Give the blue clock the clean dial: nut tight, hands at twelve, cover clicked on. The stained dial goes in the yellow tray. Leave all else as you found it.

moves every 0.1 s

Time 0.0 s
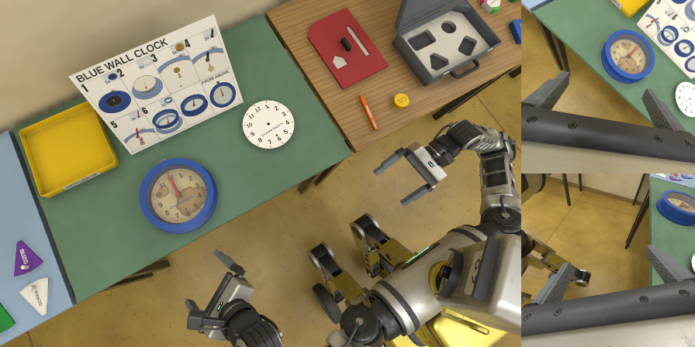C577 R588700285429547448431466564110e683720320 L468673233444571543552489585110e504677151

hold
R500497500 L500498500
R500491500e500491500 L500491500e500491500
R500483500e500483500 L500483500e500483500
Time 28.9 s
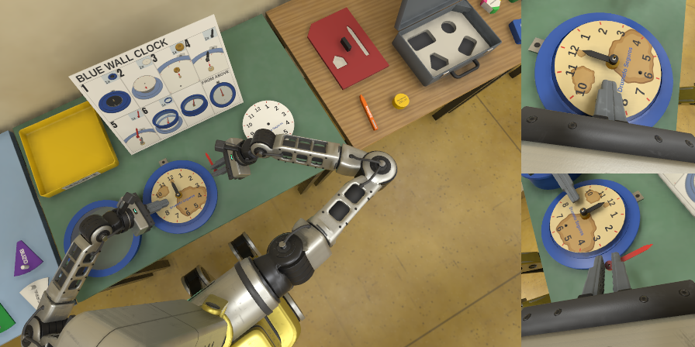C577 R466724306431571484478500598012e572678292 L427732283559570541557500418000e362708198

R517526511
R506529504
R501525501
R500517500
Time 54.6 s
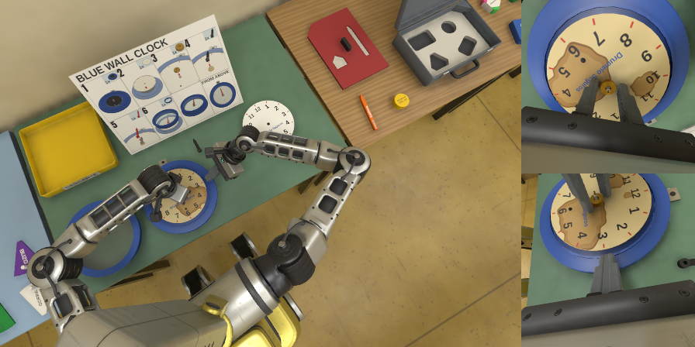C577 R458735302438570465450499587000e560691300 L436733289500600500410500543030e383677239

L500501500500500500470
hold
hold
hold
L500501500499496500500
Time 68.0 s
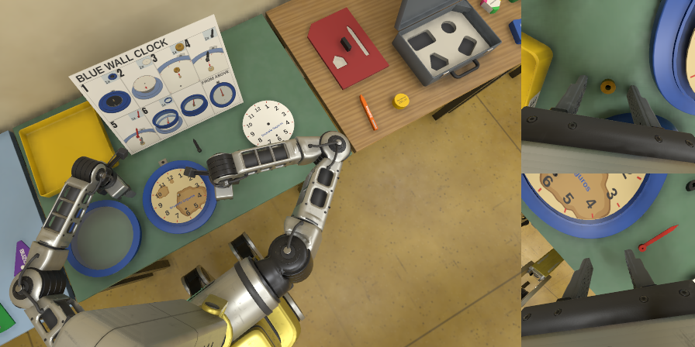C577 R471725293489599499488500599049e546686309 L391739297500600499571500429061e371683228

R500500500500500500540
hold
R499501500 L500499500
R497502499 L500495500
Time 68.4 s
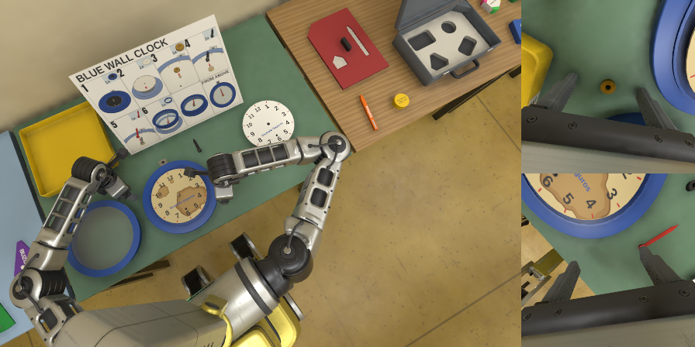C577 R471725293489599499488500599089e546686309 L391739297500600499571500429090e371683228

R493503498 L500490500
R486506498 L503481498501501500500
R480508498 L507475495501503499500
R479509497 L518480487501508498500
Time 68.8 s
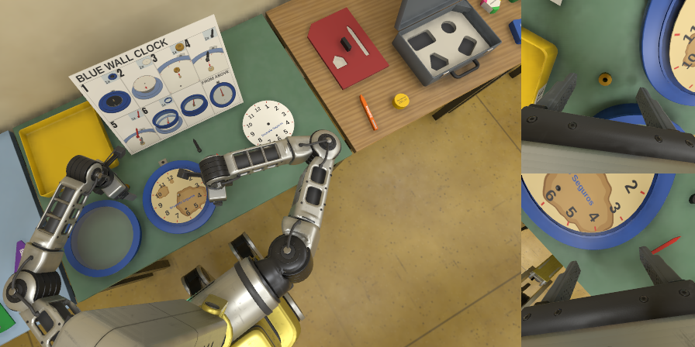C577 R465727293490599499488500599089e539689311 L392731296500600500569500428090e370679227

R479509497 L529489480502512497500
R484507497 L534496477502514497500
R490504498 L535499476502515496500
L533501478502515496500
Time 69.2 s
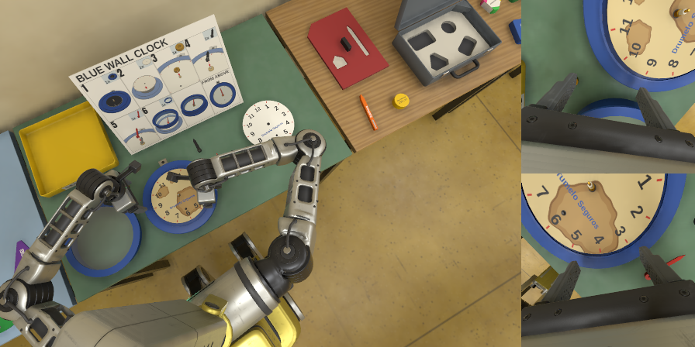C577 R458731292490599499488500599089e532691312 L406728286505600503553500415090e366680223

R499500500 L529502481501513497500
L518504487501509498500
L508506494501505498500
L502505498500502499500
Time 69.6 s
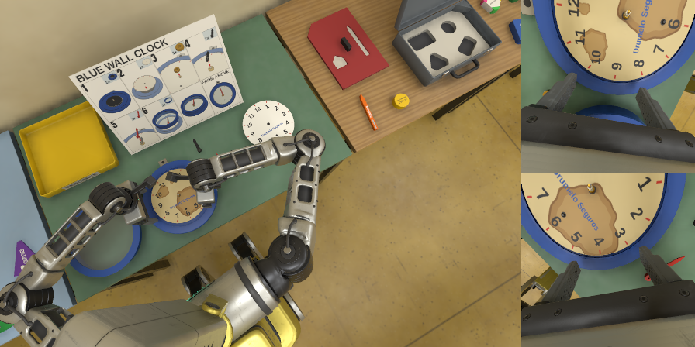C577 R458731292490599499488500599089e532691312 L414730280509599504540500408090e365682221

L501502500
R500500500
hold
hold
R500503500 L500503500
